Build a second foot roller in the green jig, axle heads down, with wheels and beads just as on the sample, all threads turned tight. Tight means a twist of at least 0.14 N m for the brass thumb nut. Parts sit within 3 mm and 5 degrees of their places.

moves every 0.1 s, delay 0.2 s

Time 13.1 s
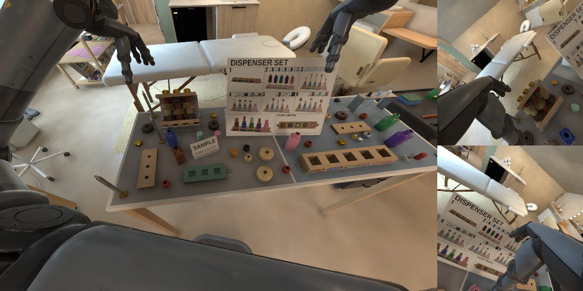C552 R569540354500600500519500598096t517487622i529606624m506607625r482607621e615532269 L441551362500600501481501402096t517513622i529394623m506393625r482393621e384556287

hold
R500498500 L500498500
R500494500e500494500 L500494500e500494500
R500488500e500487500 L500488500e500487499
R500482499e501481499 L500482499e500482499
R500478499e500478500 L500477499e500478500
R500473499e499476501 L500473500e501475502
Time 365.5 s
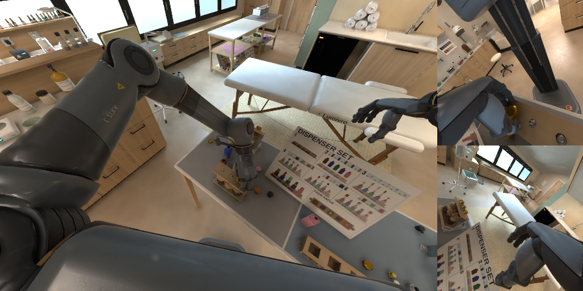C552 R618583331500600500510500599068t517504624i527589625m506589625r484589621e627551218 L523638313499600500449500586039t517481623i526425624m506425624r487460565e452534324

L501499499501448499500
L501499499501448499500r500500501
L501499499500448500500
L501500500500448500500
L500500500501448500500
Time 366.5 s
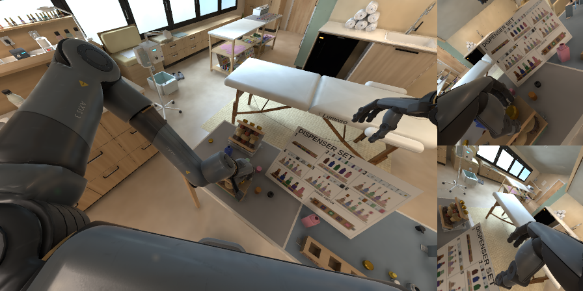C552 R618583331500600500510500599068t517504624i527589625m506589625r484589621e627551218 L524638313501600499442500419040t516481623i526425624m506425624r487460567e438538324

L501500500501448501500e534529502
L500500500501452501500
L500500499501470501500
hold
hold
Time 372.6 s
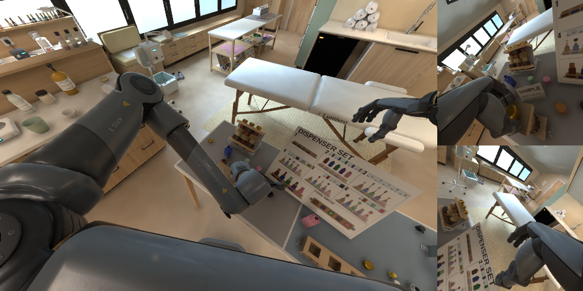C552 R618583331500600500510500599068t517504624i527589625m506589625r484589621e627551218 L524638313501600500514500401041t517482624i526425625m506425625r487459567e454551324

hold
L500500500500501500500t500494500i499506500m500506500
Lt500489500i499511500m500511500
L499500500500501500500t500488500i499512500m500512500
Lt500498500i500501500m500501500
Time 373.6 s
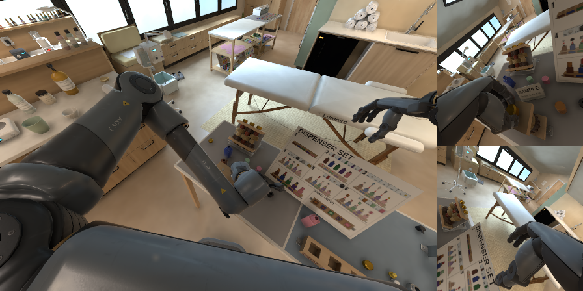C552 R618583331500600500510500599068t517504624i527589625m506589625r484589621e627551218 L523638313501600500510500401019t517470623i525435624m506434624r487459564e453551324

L499499500500504499500r500500497
L499499500500518500500r500500497
L500500500500532500500e482480501
L500500500500539500500t502468486m500517493r500499497
L500499499500538500500t499475491i499514496m500511496r500500498
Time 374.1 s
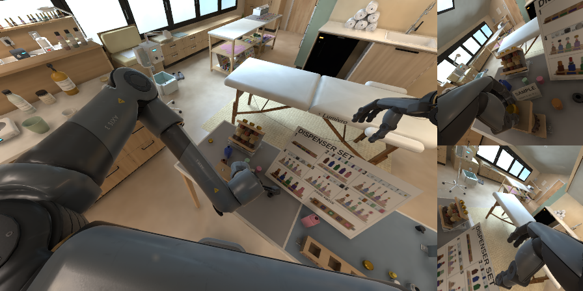C552 R618583331500600500510500599068t517504624i527589625m506589625r484589621e627551218 L523638313501600500484500401018t521470623i525434624m506437624r487459560e448546325

L499498499500525500500t497492498i500505499m500504498r500500501e484485498
L500499499500511499500t495501500i500499500m500499500
Lt495503500m500498499
L500499500500502500500t495503500i500498500m500498500
L499500500500502500500t496502500i500497500m500499499
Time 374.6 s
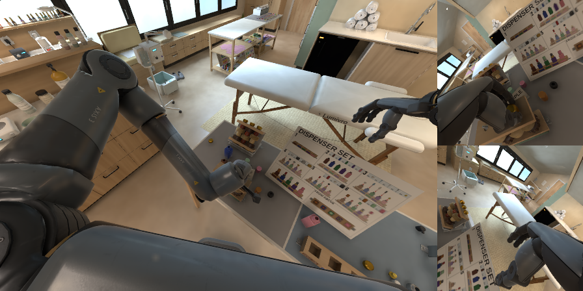C552 R618583331500600500510500599068t517504624i527589625m506589625r484589621e627551218 L524638313501600500449501414021t524472623i525434624m506434625r487459560e442540324

Lt497506500i501494500m500496500r500500501
L499500500500496500500t496510500i501492500m500491499r500501503
L500500500500489500500i501494500m500492500r500501504
L501500500500477500500t498504500m500495500r500500504e516510502
L501500501500466500500r500500503
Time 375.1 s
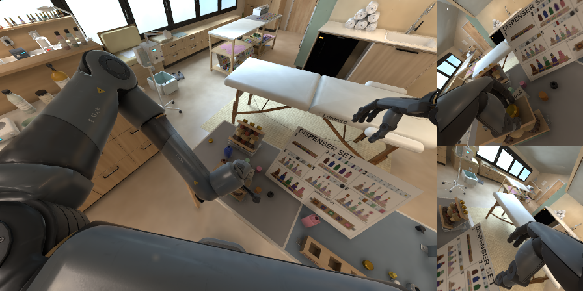C552 R618583331500600500510500599068t517504624i527589625m506589625r484589621e627551218 L524638313501600500454501411039t518481623i526426624m506426624r487460563e443541324

L501500500500461500500r500500502e525523501
L500500500500463501500
L499499500500477501500t499500500r500500501
hold
hold
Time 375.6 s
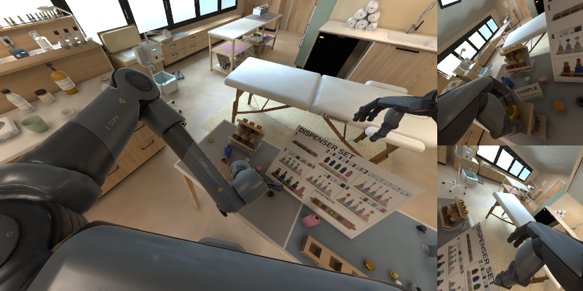C552 R618582331500600500510500599068t517504624i527589625m506589625r484589621e626550218 L523637313501600500512500401041t517482623i526425624m506425624r487460566e452550325

hold
hold
hold
hold
L500491500
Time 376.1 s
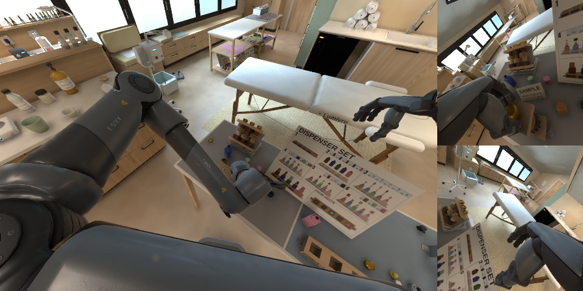C552 R618582331500600500510500599068t517504624i527589625m506589625r484589621e627551218 L523637313501600500513500401041t517482623i526425624m506425624r487460567e453550325

L500482500
L500479500
L500480500
L500487500
hold
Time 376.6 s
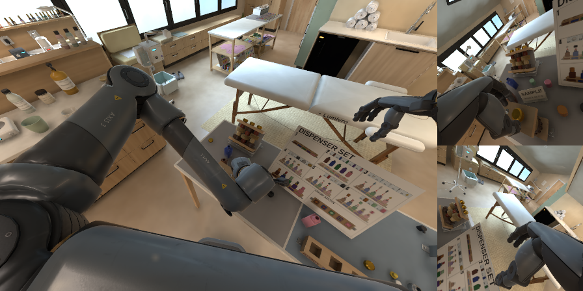C552 R618582331500600500510500599068t517504624i527589625m506589625r484589621e627551218 L523628313501600500513500401041t517482623i526425624m506425624r487460567e451546325

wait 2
Ri500501500
Rt500496500i501505500m500503500r501494499
Rt500490500i501511500m500509500r502472490
Rt500486499i501512500m500514500r503454467
Rt500487498i501512499m500514500r503460453
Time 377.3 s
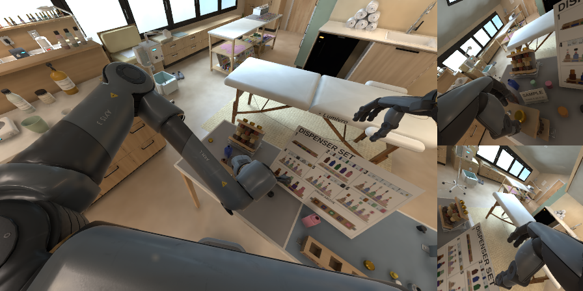C552 R618582331500600500510500599077t517500624i528594625m506592625r484580620e627551218 L523627313501600500513500401041t517482623i526425624m506425624r487460567e450546325

Rm500510499r501479461
hold
Rm500502500r500498493
Rr500500495
R502501497t500505502i499495501m500493501r500501495 L500496500
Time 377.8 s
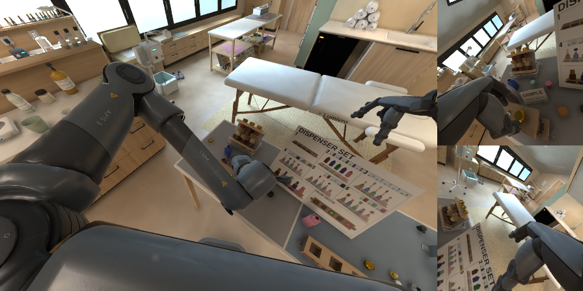C552 R618582331500600500510500599096t517487622i529604624m506607624r487539571e627551218 L524627313501600500513500401041t517482623i526425624m506425624r487460567e450546325

R507503492500499500500t500511502i499489501m500488500 L500490500
R514506484500497500500t500511501i499490500 L499480502e496487499
R522510474500495500500t500510501i499492499m500489500 L498470505e491478499
R529513467500494500500t500511500i499493499m500488500 L494468513500501500500e480478498
R532514464500494500500t500512500i499489500m500488500 L488472525500503500500e468481496
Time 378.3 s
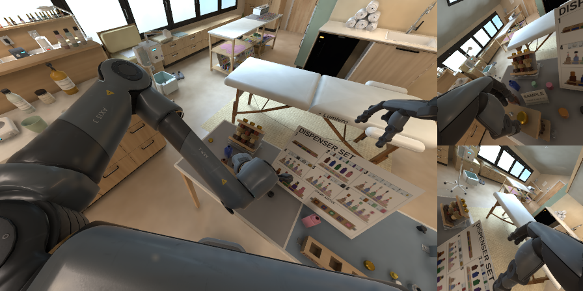C552 R622584325500600500507500600080t517498624i528593625m506596625r487540567e625559211 L523621314501600500513500401041t517482623i526425624m506425624r487460567e448540324

R531515463499494500500t500510500i499489500m500488500 L482477536500504500500e463482493
R529517463499494499500t500510500i499490500m500495500 L479480542500505500500e462483490
R525519464499494499500t500503500i500495500m500495500 L478482544500505500500
R522522464499494500500t500502500i500497500m500496500 L478481544500505500500
R518524463499494500500t500503500 L479481544501505500500
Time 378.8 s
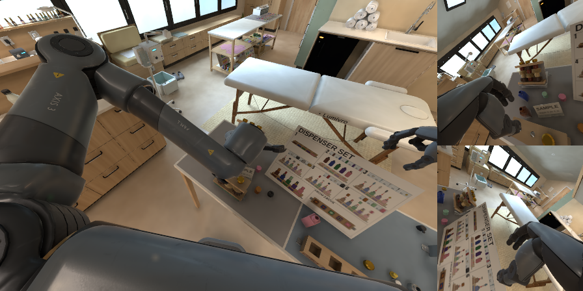C552 R640594303500600501495499600049t517513624i526578625m506581625r487540566e618573197 L514606334501600500505500400041t517482623i526425624m506425624r487460567e428531320

R514527463499495500500t500499500m500499500 L480481543501505500500
R508530463499495500500t500506499i500497499m500497499r500500499 L479481544500505500500e479491487
R503533464499495500500t500502500i500500499m500500499r500500501 L479481544500505500500e483491488
R500534464500496500500t500504500i500498500m500498500r500501500 L478482544500505500500e484494489
R498536464500496500500t500499500i500502500m500501500r500500501 L479481543501505500500e488495491
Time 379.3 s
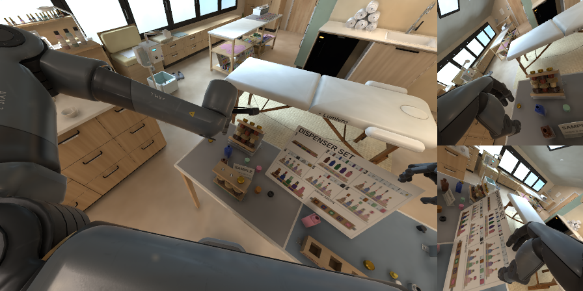C552 R646609282500600500484500599042t517517623i526575624m506576624r487540566e607581185 L503596358501600500495500400041t517482623i526425624m506425624r487460567e414526314

R497537464499496500500 L478480539501505500500
R497537464499496500500t500499500m500501500 L475480534500506500500
R496537464500496500500 L472480525500508500500
R496537463500496500500 L468479515501509500500
R496536463499496500500 L463478505501509500500
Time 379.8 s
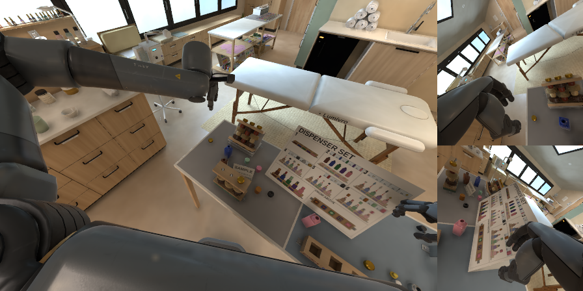C552 R644628264500600500478500597044t517516624i526577624m506577624r487540567e593586174 L492586377501600500485500401041t517482623i526425624m506425624r487460567e406524308

R496536465499496500500 L459478496500510500500
R497537470500497500500 L459478490500511500500
R498537477500498500500 L460478487500512500500
R499537485499498500500 L467482489499510500500
R500535494 L478489493499506500500
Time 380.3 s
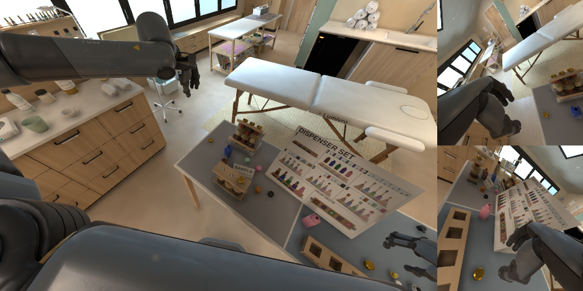C552 R642650245500600500471500596044t517516624i526577624m506577624r487540567e583589170 L468573376501600501464501407041t517482623i526425624m506425624r487460567e392522292

R500529499 L488494497500503500500
R500520500
R500510501
R500504500 L500500500499500501500
hold
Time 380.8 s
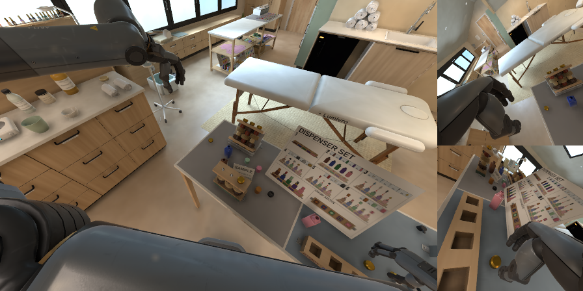C552 R642663243500600499470501595044t517516624i526577624m506577624r487540567e583593173 L462570374501600501458501409041t517482623i526425624m506425624r487460567e388522286

R500499500 L500499500500500500500
hold
L500500500
hold
hold
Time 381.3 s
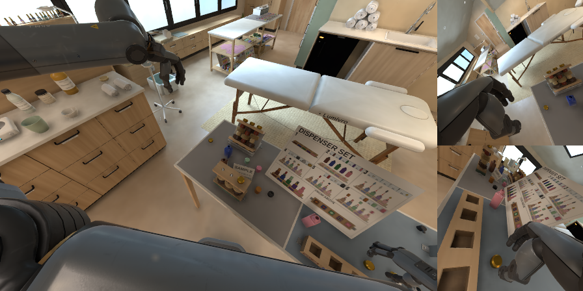C552 R642664243500600499470501595044t517516624i526577624m506577624r487540567e583593173 L462569374500600500458501409041t517482623i526425624m506425624r487460567e388522286

R498506498
R496514496
R496519497
R497520498
R499516499
R500510500
